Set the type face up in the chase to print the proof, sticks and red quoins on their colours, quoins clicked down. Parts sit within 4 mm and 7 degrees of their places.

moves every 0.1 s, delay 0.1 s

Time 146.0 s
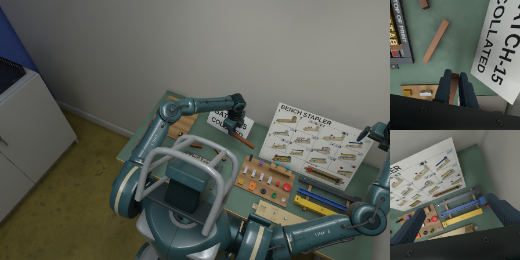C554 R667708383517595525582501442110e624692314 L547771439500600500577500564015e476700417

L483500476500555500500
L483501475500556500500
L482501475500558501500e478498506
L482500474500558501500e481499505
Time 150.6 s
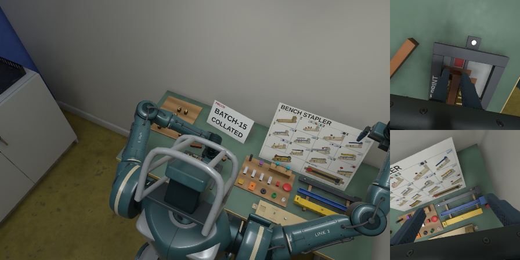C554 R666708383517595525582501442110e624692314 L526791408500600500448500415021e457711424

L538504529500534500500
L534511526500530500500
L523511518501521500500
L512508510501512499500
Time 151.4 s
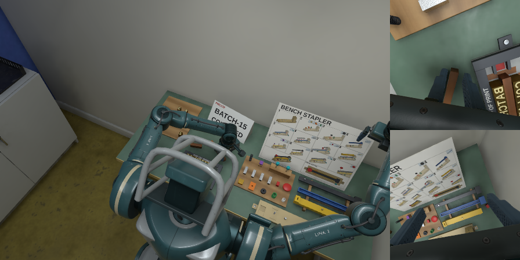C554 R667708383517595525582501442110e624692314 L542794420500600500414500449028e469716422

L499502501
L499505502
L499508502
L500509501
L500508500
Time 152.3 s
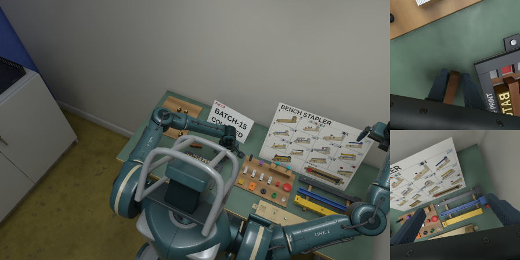C554 R667708383517595525582501442110e624692314 L541799421500600500414500449027e469719422

hold
hold
L500499500
L500493500
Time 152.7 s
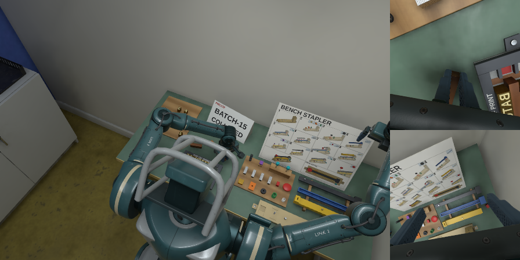C554 R667708383517595525582501442110e624692314 L541799420500600500414500449015e469719422

L499486499500499500500
L494477494500495500500e494482501
L487472486500491500500e488477502
L476477474500483500500
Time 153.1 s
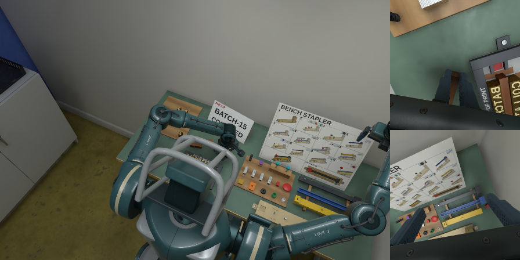C554 R667708383517595525582501442110e623692314 L539791418500600500418500443015e466713422

L467488464500476500500
L461499459499472501500
L462503460499472501500
L469505467499477501500
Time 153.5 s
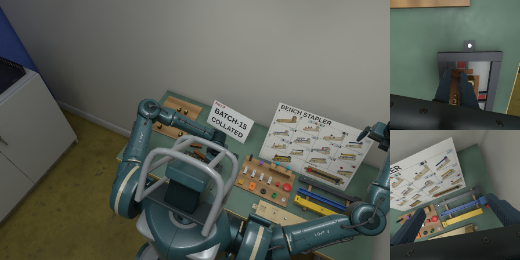C554 R667708383517595525582501442110e623692314 L524788402500600500444500417015e455708424

L478505477499484500500e489497501
L489504488500492500500
L496502496500497500500
hold
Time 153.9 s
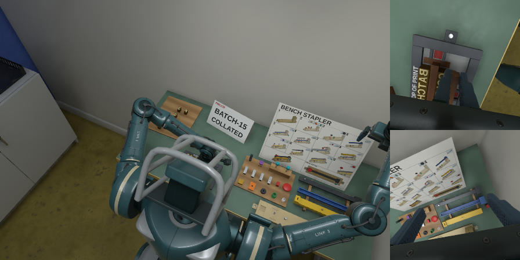C554 R667708383517595525582501442110e624692313 L518789396501600500457500410015e453707424

hold
hold
L500502500
L500504500
L500508500
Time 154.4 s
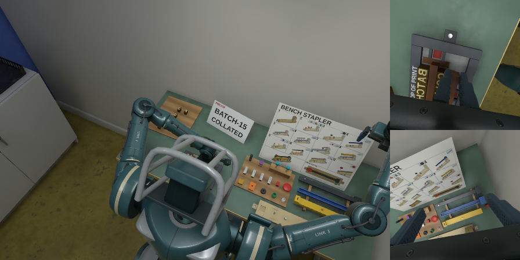C554 R667708383517595525582501442110e624692313 L518790396500600500457500410015e453708424

L500510501
L500509501
L501506501
L501503502500501500500
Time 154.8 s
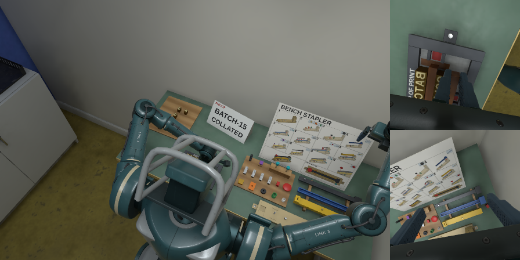C554 R667708383517595525582501442110e624692313 L518793396500600500457500410015e453710424

L501502503
L501502502
L501503501
L500505501
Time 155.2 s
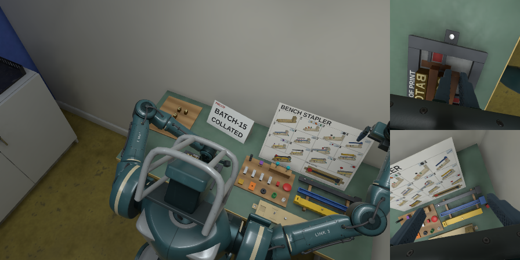C554 R667708383517595525582501442110e624692313 L519794397500600499456500410015e454711424

L500507500
L500507500
L500505500500500500500
hold
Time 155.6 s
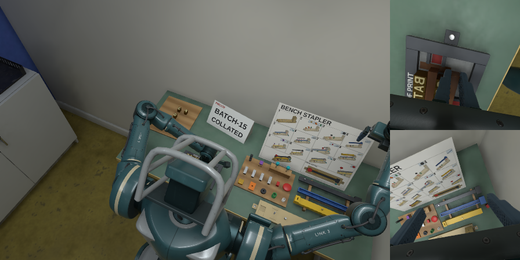C554 R667708383517595525582501442110e624692313 L519797397500600500456500410015e454712424

hold
hold
L500500499500499500510
L500500499500499500506
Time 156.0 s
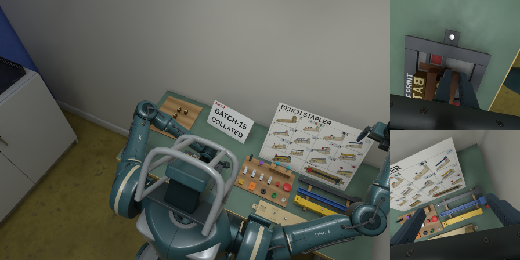C554 R667708383517595525582501442110e624692313 L519797397500600500457500410019e454713424

L500500500500500500500
hold
L500496501
L499490501500501500500
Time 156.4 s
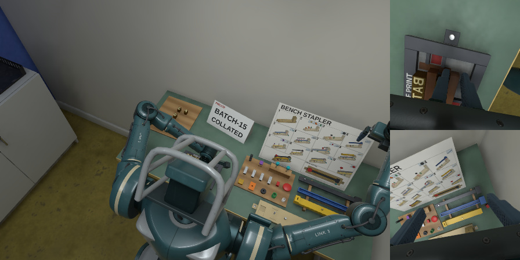C554 R667708383517595525582501442110e624692313 L519797397500600500457500410021e454712424

L497483508500508500500
L494478520500518500500
L490481535500529500540e476488499
L487490546500540500540e474494499
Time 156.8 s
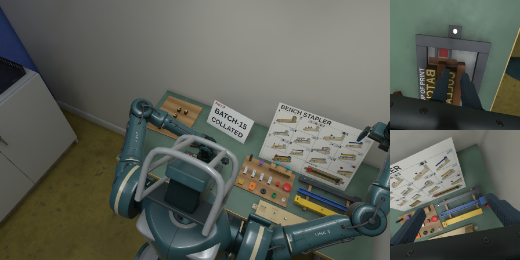C554 R667708383517595525582501442110e624692313 L516789405500600500437500423027e447708424

L484498553500547500540e474500499
L483503556501549500536
L483506556501549500500
L486510550501545500500
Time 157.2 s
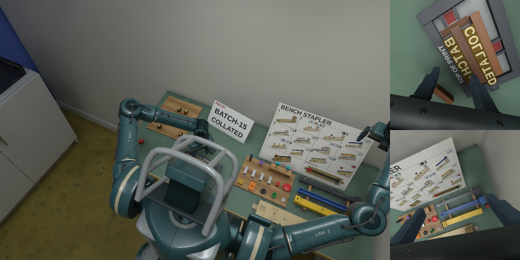C554 R667708383517595525582501442110e624692314 L509790428500600499402500479063e438710424

L488513542501538500500
L492512527501525500500
L496508515500513500500
L499503505500505500500
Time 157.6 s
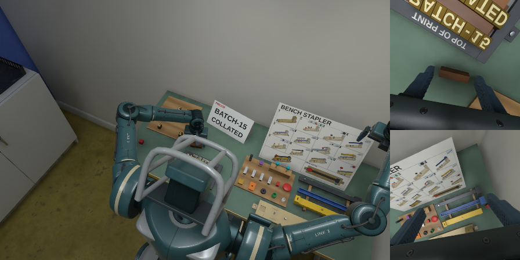C554 R667708383517595525582501442110e624692313 L506794440500600499402500517072e436714424

L500501501
hold
hold
L501502500e502497500
L501505501500499500500
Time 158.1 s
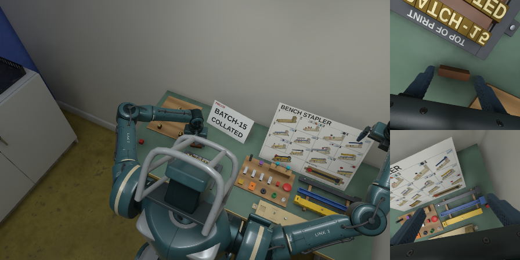C554 R667708383517595525582501442110e624692314 L506795440500600499402500519072e436714424

L501507501
L500509500
L500508500
L500507500
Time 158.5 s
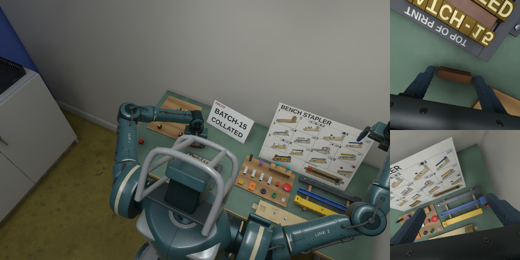C554 R667708383517595525582501442110e624692314 L506798441500600499402500518072e437715424

L500504500
L500502500500500500460
L500501500500500500460
L500500500500500500460
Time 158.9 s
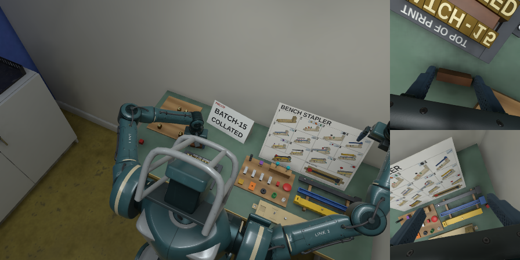C554 R667708383517595525582501442110e624692314 L506799441500600499402500518060e437716424

L500500500500500500460
L500499500500500500490
L500493500500500500490
L501486499500499500490
L504477493500493500500
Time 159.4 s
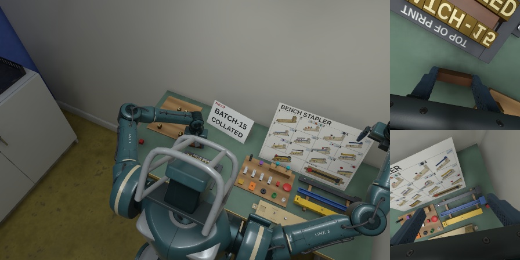C554 R667708383517595525582501442110e624692314 L506798441500600499402500518059e437715424

L507473484500485500500
L514479470500472500500e506483499
L520490457500460500500
L524498449500453500500
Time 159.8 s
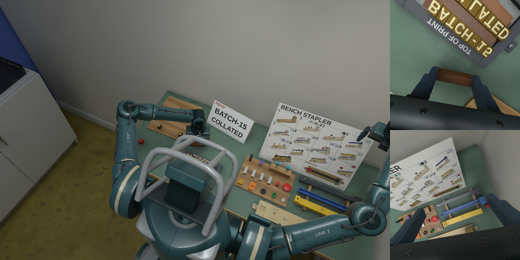C554 R666708383517595525582500442110e624692314 L510789432500600500401500488059e440709424

L525500448499451500500
L524502449499451500500e531496500
L523504450499452500500e535495498
L518504461500463500500
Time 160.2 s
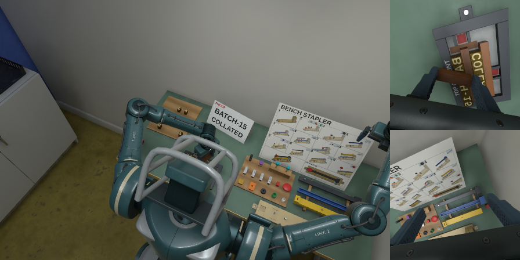C554 R667708383517595525582500442110e624692313 L520789410500600500431500428059e452707424

L512504475499475500500
L506502488499487500500
hold
hold
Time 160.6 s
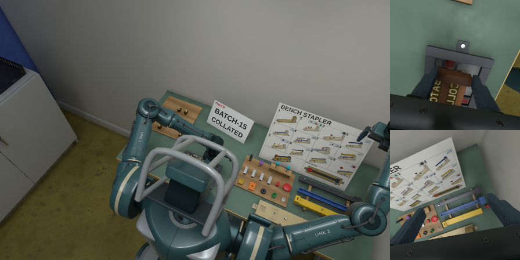C554 R667708383517595525582501442110e624692314 L525790401500600500456499410059e458707423

hold
L501502500
L502505500
L501508500
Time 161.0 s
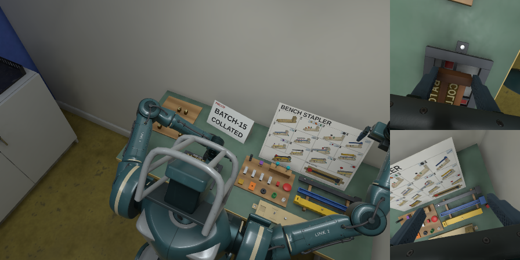C554 R667708383517595525582501442110e624692314 L525791401500600499456499410059e458708423

L500510501
L499509501
L498506501
L496503502
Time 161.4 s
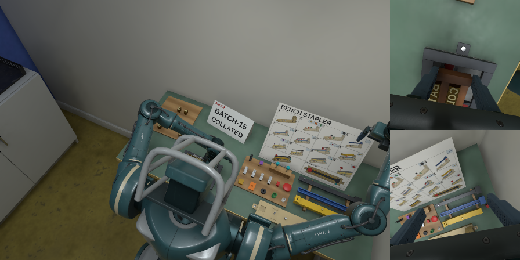C554 R667708383517595525582501442110e624692314 L525794401500600499456499410059e458710424

L494501503
L493500504
L493499504
hold
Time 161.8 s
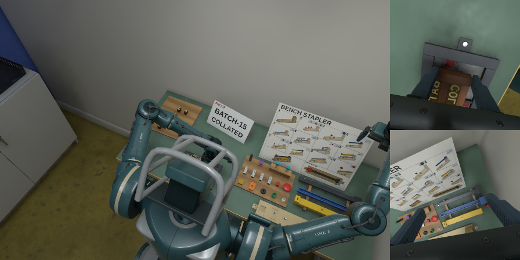C554 R667708383517595525582501442110e624692314 L523795402500600499456499410059e456710424

L499500502
L501500504
L503501506
L503503507
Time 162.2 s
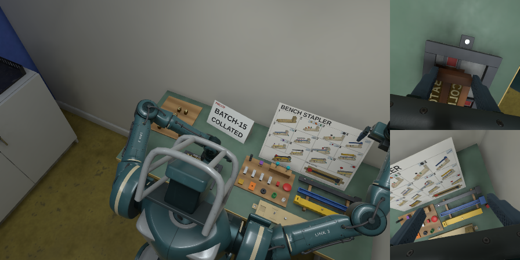C554 R667708383517595525582501442110e624692314 L523795404500600499456499410059e455710424

L502505505
L501506503
L500506501
L500505500
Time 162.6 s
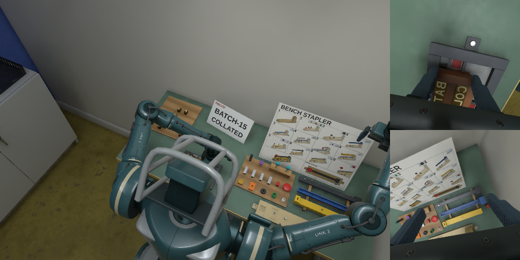C554 R667708383517595525582501442110e624692314 L523797405500600499456499410059e456712424

L500504500
hold
hold
L500500500500500500510
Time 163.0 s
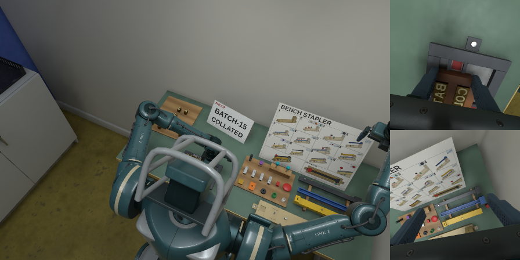C554 R667708383517595525582501442110e624692314 L523798405500600499456499410059e456712424

L500500500500500500506
hold
L500500500
L500499500
L499493500
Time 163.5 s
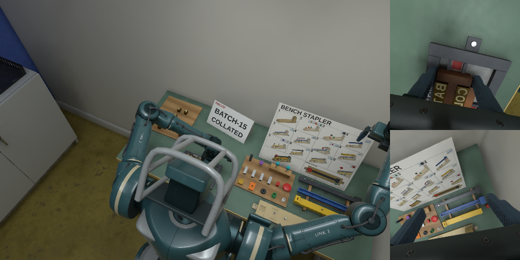C554 R667708383517595525582501442110e624692314 L523798405500600499456499410065e456712424

L496486502e495487499
L486480506e481484500
L474478512500499500467e467485500
L459484519e452492499
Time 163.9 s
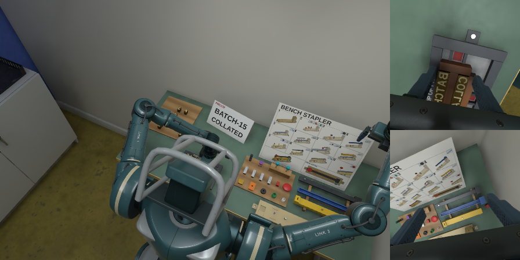C554 R667708383517595525582501442110e624692314 L518790408500600500457500410065e449707424

L447493525500499500500e441494495
L439499528500498500500
L437501529500498500500
L437501529500498500500
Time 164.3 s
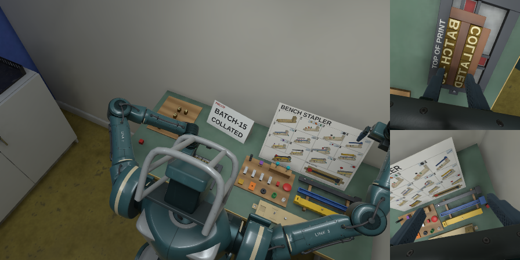C554 R667708383517595525582501442110e624692314 L494788419501600500459500409032e422707420

L437501530e441506474
L437500530500498501500e447506471
L438500530e452509469
L438501529500498500500e458512468
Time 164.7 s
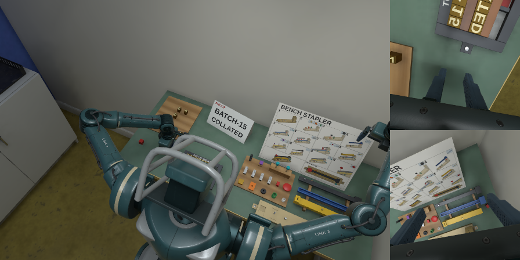C554 R667708383517595525582501442110e624692313 L467789431501600500461500408032e399710408

L438503529e463515468
L440507528500498501500
L445511526
L458511521501499500500
